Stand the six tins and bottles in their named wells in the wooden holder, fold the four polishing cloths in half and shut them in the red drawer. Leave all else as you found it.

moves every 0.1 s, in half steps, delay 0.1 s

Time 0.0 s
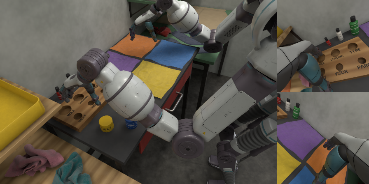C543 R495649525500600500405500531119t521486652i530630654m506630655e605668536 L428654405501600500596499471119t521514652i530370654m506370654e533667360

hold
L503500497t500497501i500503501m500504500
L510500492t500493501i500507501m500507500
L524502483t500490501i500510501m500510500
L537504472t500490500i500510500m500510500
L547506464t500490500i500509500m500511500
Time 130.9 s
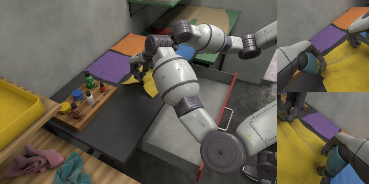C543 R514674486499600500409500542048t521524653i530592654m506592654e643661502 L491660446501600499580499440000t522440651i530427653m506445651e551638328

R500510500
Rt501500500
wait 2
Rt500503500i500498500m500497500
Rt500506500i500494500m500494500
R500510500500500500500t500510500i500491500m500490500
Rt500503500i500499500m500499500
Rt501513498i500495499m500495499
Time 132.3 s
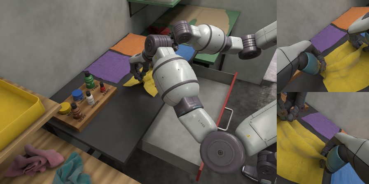C543 R514674486499600500409499542004t523552648i530572652m506581653e643661502 L491661446501600499580499440000t522440651i530427653m506445651e551638328

Rt500498501i500500501m500496500
R502508499t499494503i500502501m500498501
R502510499t499493503i500503501
Rt499493503
Rt499494502i500503502m500499501
Rt499494502i500503502
Rt499494502
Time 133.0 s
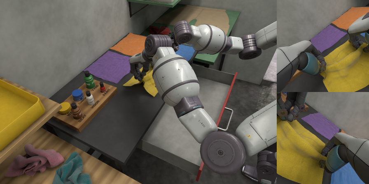C543 R514674487499600501409498542009t522547651i530574653m506579653e643661502 L491660446501600499580499440000t522440651i530427653m506445651e551638328

Rm500498501
R502514499
Rt500499500i500501500m500497500
R504512499t501508498i500495499m500494499
R504510499t502516495i500490497m500492498
Rt502517494i500489496m501491497
Rt501513495i500491496m501491497
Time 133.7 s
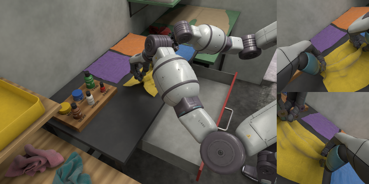C543 R514674487499600501409498542000t523551650i530570653m506574653e643661502 L491661446501600499580499440000t522440651i530427653m506445651e551639328

hold
Ri499490497
hold
Rt501512496
Rt502513495i500489496m500496499
R502510499
Rt502514495
Ri499488496
hold
Rm500496499
hold
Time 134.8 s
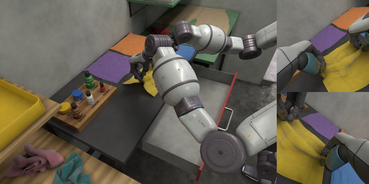C543 R514674486498600500409499542000t522552651i529570653m506569653e643661502 L491660446501600499580499440000t522440651i530427653m506445651e551638328

hold
R502508499t502515494
R502504499m500496498
R500498500i500487495
R500492500
R500484500
R500478500
R500476500
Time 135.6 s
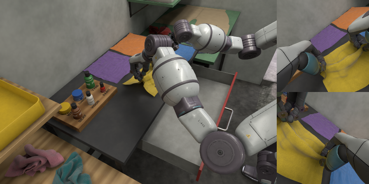C543 R514672486499600500409499542000t522552651i530570653m506569652e642661502 L491660446501600499580499440000t522440651i530427653m506445651e551638328

R500478500
R500478500
R500478500
R500478500e490484514
R500478500e491480522
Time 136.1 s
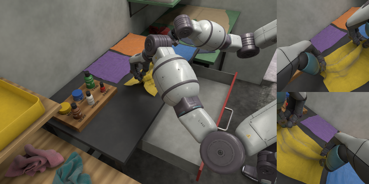C543 R514666486499600500409499542000t522552651i530570653m506568652e640659502 L491660446501600499580499440000t522440651i530427653m506445651e551638328

R500480500e492478526
R500484500e493480522
R500488500e495486515
R500492500
hold
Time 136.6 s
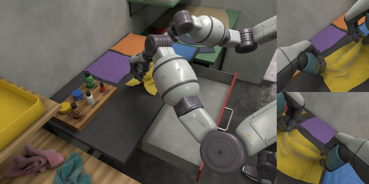C543 R514661486499600500409499542000t522552651i530570653m506568652e638654508 L491660446501600499580499440000t522440651i530427653m506445651e551638328

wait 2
R500498500 L500498500
R500494500 L500494500
R500488500 L500488500
R501484502 L499484498
R501478502 L499478498
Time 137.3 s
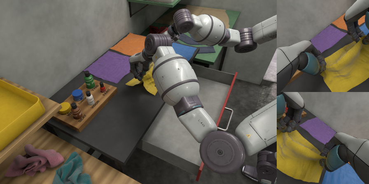C543 R514659486499600500409499542000t522552651i530570653m506568652e638654508 L491659446501600499580499440000t522440651i530427653m506445651e550638328

R501474502 L499474498
R501470502 L500470500
R501470502 L500472500
R501468502 L500472500
R500470500 L499470498
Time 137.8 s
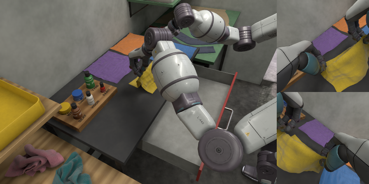C543 R515653487499600500409499543000t522552651i530570653m506568652e636652509 L491652446501600499580499440000t523440651i530427653m506445651e549636329

R500470500 L499470498
R503472501 L501472497t501485493m500498500
R501470502 L502472499
R501472502 L500470500
R500474500 L500474500t501488494i499508497m500498500
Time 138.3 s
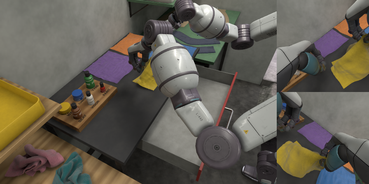C543 R515646487499600500409499542000t522552651i530570653m506568652e633649510 L491645446501600499580499440000t523440651i530427653m506444651e547633330

R500480500 L500480500t500496498i499503500m500496502
R500486500 L500488500t499504500i500498501m499494503
R500492500 L500492500t498507501i500497501m499493503
R500496500 Lm499494503
hold
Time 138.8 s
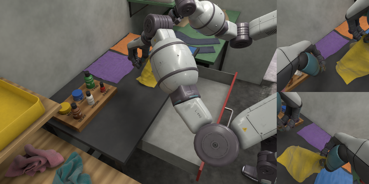C543 R515641487499600500409499542000t522552651i530570653m506568652e631647510 L491640446501600499580499440000t523441650i530424654m506441652e545632330

hold
Lt499498499i500502499m500500501
Lt499505502i500501501m500498501
Lt498504502i500502501
Li500503501m500499500
Lt499509501m500491500
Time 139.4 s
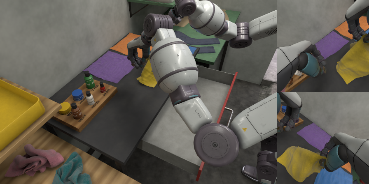C543 R515641487499600500409499542000t522552651i530570653m506568652e631647510 L491640446501600499580499440000t521449653i530426655m505436655e545631331

L500500500502500499500t500512500i500498500m500488500
R500498500 L498500501t501513500i500493500m500487500
R498496501 L497500499504500499500t501512500i500491499m500488500
R498492501 L498500501503500497500t501511500i500490499m500489500
R496492501 L497502499505498496500t500511500i500489500m500489500
